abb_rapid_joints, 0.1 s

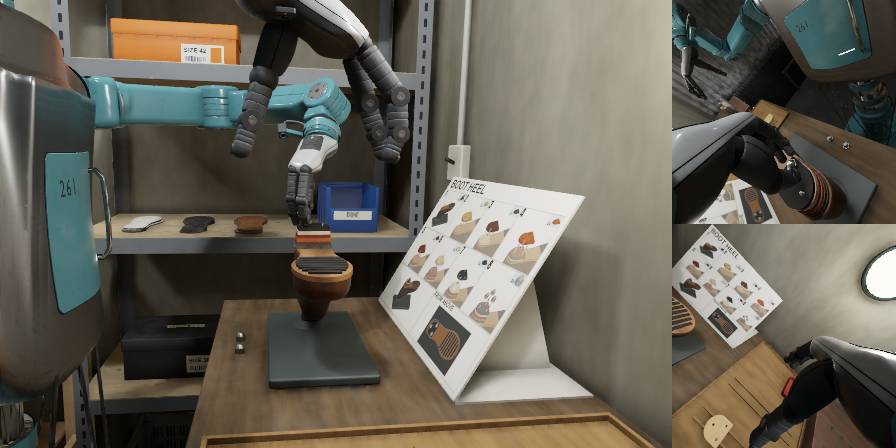R joints 68 72 -26 135 -101 102 -128, 387 -310 318, 0 0 -100, 100 0 0, 96, tips 15 -12 123, 21 106 124, 4 106 125. L joints 99 36 -91 88 126 -74 -67, 452 102 204, 0 -1 -100, 41 91 -1, 19, tips 16 -30 124, 24 -64 125, 7 -64 125. Torso joints 344. Base. Camera 308 -702 314, 24 96 -15, 97 -24 2
T_ROB_R: MoveAbsJ [68.4,71.8,-26.5,135.1,-101.4,101.8,-128.1], vmax, fine, tool0;
T_ROB_R: g_MoveTo 96.0;
T_ROB_R: Set_thumb [15.0,-12.0,123.1];
T_ROB_R: Set_index [21.2,105.6,124.3];
T_ROB_R: Set_middle [4.0,106.3,125.3];
T_ROB_L: MoveAbsJ [98.6,36.1,-91.5,88.4,126.2,-73.5,-66.6], vmax, fine, tool0;
T_ROB_L: g_MoveTo 18.9;
T_ROB_L: Set_thumb [15.6,-29.7,124.0];
T_ROB_L: Set_index [23.8,-63.6,125.2];
T_ROB_L: Set_middle [6.6,-63.6,125.0];
Set_torso [343.6];
Set_base [0.0,0.0,0.0];

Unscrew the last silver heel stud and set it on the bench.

T_ROB_R: MoveAbsJ [68.3,71.9,-26.4,135.1,-101.3,101.7,-128.1], vmax, fine, tool0;
T_ROB_L: MoveAbsJ [96.8,27.0,-88.9,76.6,127.4,-91.0,-88.0], vmax, fine, tool0;
T_ROB_L: g_MoveTo 17.3;
T_ROB_L: Set_thumb [15.0,-31.6,124.0];
T_ROB_L: Set_index [23.8,-61.6,125.2];
T_ROB_L: Set_middle [6.6,-61.1,125.0];
